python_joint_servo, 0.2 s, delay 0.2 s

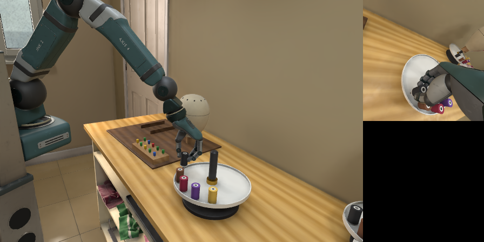R joints 70 29 110 16 0, 256 -490 939, -7 19 -98, 34 -92 -20, 17, tips 15 29 124, 24 60 126, 6 63 125. Torso joints 647. Camera -417 -800 1308, 85 42 -32, 45 -89 3
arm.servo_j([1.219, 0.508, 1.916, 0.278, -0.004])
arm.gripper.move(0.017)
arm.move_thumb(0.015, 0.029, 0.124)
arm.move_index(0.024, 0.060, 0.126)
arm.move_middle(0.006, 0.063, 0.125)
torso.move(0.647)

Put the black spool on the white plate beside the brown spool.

arm.servo_j([1.219, 0.514, 1.918, 0.269, -0.003])
arm.gripper.move(0.003)
arm.move_thumb(0.017, 0.045, 0.120)
arm.move_index(0.022, 0.052, 0.123)
arm.move_middle(0.006, 0.055, 0.122)
